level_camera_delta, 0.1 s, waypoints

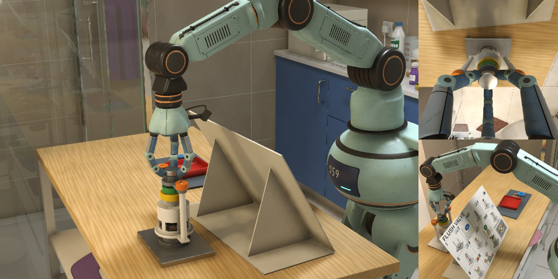R -96 501 1359, 0 100 0, -10 0 -99, 32, tips 0 -24 146, 21 12 146, -21 12 146. Base. Camera 695, -1 30 95, 100 2 0

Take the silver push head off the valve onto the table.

R500493500500500501485t500510496i487493494m514492494 B500499500
